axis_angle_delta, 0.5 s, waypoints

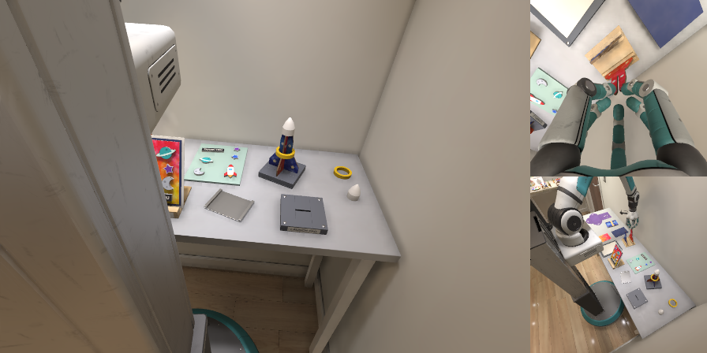R 571 150 1037, 0 0 -100, 97 -23 0, 25, tips 0 -21 147, 19 -6 147, 12 17 147, -12 17 147, -20 -7 147. Base. Camera -218 -194 1333, 78 -10 -61, -7 -99 7

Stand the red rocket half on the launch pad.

position: -0.2 0.0 -2.4; gripper: 1.8; thumb: 0.0 0.5 0.0; index: -0.5 0.2 0.0; middle: -0.3 -0.4 0.0; ring: 0.3 -0.4 0.0; little: 0.5 0.2 0.0
base: 0.0 0.0 0.0
